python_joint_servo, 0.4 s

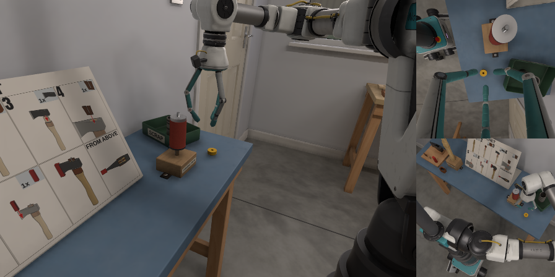R joints 89 72 -81 119 -92 93 -88, 427 -278 127, 0 0 -100, 71 -70 0, 44, tips 0 -28 199, 24 14 199, -24 14 199. Torso joints 254. Camera 246 391 392, 23 -87 -43, -95 -29 8
arm.servo_j([1.555, 1.251, -1.410, 2.077, -1.600, 1.617, -1.541])
arm.gripper.move(0.044)
arm.move_thumb(0.000, -0.028, 0.199)
arm.move_index(0.024, 0.014, 0.199)
arm.move_middle(-0.024, 0.014, 0.199)
torso.move(0.254)

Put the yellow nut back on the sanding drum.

arm.servo_j([1.412, 1.321, -1.470, 2.083, -1.723, 1.455, -1.596])
arm.move_index(0.025, 0.014, 0.199)
